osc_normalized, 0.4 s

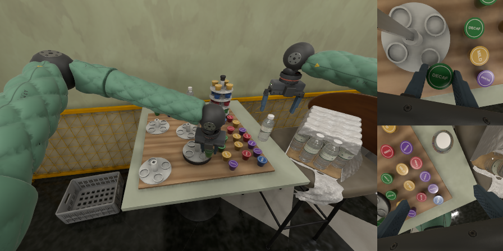R 754 -285 242, 0 0 -100, 0 -100 0, 110. L 615 -12 99, 24 -3 -97, -9 -100 0, 41. Base. Camera 149 10 566, 80 11 -59, 14 -99 0

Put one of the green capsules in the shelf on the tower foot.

[0.002, 0.000, -0.002, 0.000, 0.000, 0.000, -1.00, 0.098, 0.097, -0.071, -0.001, 0.000, 0.105, 0.32, 0.000, 0.000, 0.000]
